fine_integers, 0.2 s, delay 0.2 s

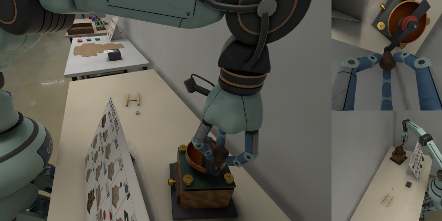R 502 -428 1041, 1 3 -100, 99 -17 1, 26, tips 0 -19 146, 19 11 146, -19 11 146. Base. Camera 319 -600 1303, 30 76 -57, 93 -37 -1
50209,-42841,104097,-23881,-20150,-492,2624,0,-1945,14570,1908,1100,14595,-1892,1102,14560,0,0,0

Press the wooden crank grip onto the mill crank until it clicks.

50213,-42785,102460,-23884,-20156,-495,1158,0,-930,14153,613,331,13972,-675,448,13966,1,5,0
